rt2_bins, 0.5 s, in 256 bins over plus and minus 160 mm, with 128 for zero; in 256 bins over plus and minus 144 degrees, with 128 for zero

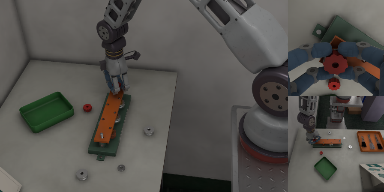R 714 -285 64, 0 1 -100, -55 83 1, 6, tips 18 -12 129, 18 10 130, -18 9 130, -18 -10 130. Base. Camera 442 735 972, 13 -73 -67, -99 -16 -2

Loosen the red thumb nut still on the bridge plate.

0 128 128 128 128 128 135 255 128 128 128 128 129 129 128 129 129 128 127 129 128 128 128
